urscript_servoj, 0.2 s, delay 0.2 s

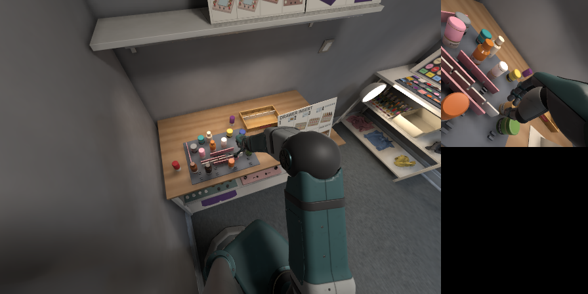R joints -59 46 102 -6 -14, 361 523 114, 14 -5 -99, 33 94 0, 14, tips 15 32 124, 24 61 125, 6 61 125. Torso joints 713. Base. Head 53 58. Camera -18 228 851, 32 43 -84, 80 -61 0
servoj([-1.0379, 0.8072, 1.7798, -0.1036, -0.2492])
rq_move(218)
set_thumb([0.015, 0.032, 0.124])
set_index([0.024, 0.061, 0.125])
set_middle([0.006, 0.061, 0.125])
set_torso([0.713])
set_base([0.000, 0.000, 0.0000])
set_head([0.9191, 1.0056])

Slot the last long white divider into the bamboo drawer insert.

servoj([-1.0404, 0.9265, 1.7352, -0.1796, -0.2352])
rq_move(217)
set_thumb([0.015, 0.033, 0.125])
set_head([0.9177, 1.0056])
